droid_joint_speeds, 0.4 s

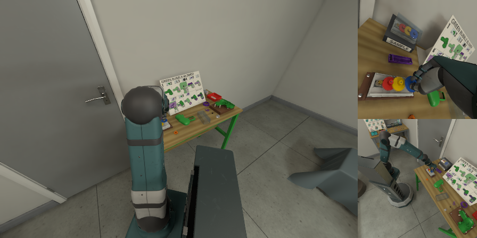R joints 77 17 110 16 0, 198 -536 93, 0 0 -100, 23 -97 0, 2, tips 15 35 124, 24 53 125, 6 52 125. Torso joints 485. Base. Head -78 40. Camera -43 90 647, 16 -75 -64, -98 -21 0

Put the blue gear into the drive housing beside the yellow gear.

[-0.01, 0.02, 0.01, -0.06, 0.04, 1.00, 0.000, 0.000, 0.000, 0.000, 0.000, 0.000, 0.000, 0.000, 0.000, 0.000, 0.000, 0.000, 0.000, 0.00, 0.00]
